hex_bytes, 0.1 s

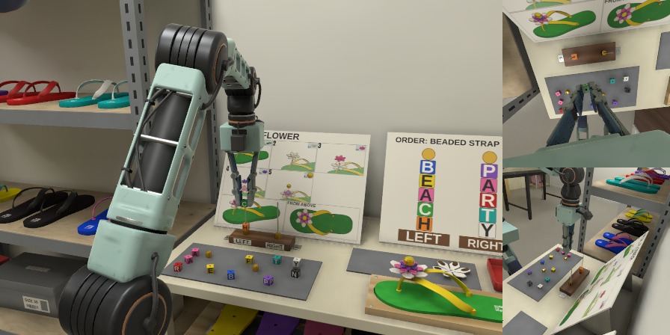R -25 355 991, 0 100 0, 98 -1 -21, 15. Base. Camera 502, -1 27 96, 100 3 0

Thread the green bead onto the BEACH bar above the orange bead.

8F97D67F38017EA875F0C800800800
